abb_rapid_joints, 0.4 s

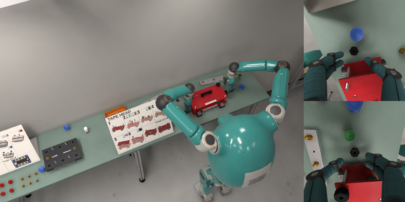R joints 101 67 -93 105 -81 73 59, 461 -217 937, 0 1 -100, -100 4 0, 52, tips 0 -35 145, 12 34 146, -12 33 146. L joints 120 58 -113 113 -74 60 54, 420 149 946, 1 1 -100, 96 -26 1, 51, tips 0 35 145, 12 -33 147, -12 -34 147. Torso joints 474. Base. Camera -490 720 2639, 52 -18 -83, -38 -93 -4
T_ROB_R: MoveAbsJ [100.7,67.2,-93.1,105.4,-81.1,72.8,59.3], vmax, fine, tool0;
T_ROB_R: g_MoveTo 51.8;
T_ROB_R: Set_thumb [0.0,-35.2,144.9];
T_ROB_R: Set_index [11.5,34.0,146.2];
T_ROB_R: Set_middle [-11.5,33.5,146.3];
T_ROB_L: MoveAbsJ [120.1,57.9,-112.9,113.1,-74.5,60.1,54.0], vmax, fine, tool0;
T_ROB_L: g_MoveTo 51.5;
T_ROB_L: Set_thumb [0.0,34.7,145.4];
T_ROB_L: Set_index [11.5,-33.5,146.9];
T_ROB_L: Set_middle [-11.5,-34.3,146.9];
Set_torso [474.2];
Set_base [0.0,0.0,0.0];

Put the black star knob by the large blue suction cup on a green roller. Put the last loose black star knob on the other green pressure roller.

T_ROB_R: MoveAbsJ [99.5,66.7,-93.3,105.1,-82.0,71.8,56.8], vmax, fine, tool0;
T_ROB_R: g_MoveTo 52.7;
T_ROB_R: Set_thumb [0.0,-36.1,144.9];
T_ROB_R: Set_index [11.5,34.3,146.2];
T_ROB_R: Set_middle [-11.5,33.4,146.2];
T_ROB_L: MoveAbsJ [118.6,56.6,-114.8,112.9,-76.3,57.1,70.2], vmax, fine, tool0;
T_ROB_L: g_MoveTo 51.9;
T_ROB_L: Set_thumb [0.0,35.0,145.5];
T_ROB_L: Set_index [11.5,-34.2,146.8];
T_ROB_L: Set_middle [-11.5,-35.2,146.9];
Set_base [0.0,0.2,0.0];
